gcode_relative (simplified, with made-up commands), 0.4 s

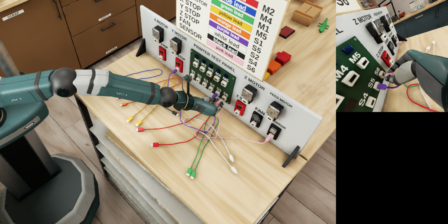R 589 716 78, -4 90 -43, 99 -3 -15, 0, tips 14 35 125, 16 56 126, 7 45 62. Base. Camera 1023 32 1009, -45 42 -78, 69 73 -1

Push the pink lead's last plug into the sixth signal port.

G91 G1 X0.0 Y-1.1 Z-0.1 A0.0 B0.0 C0.0 S0.0
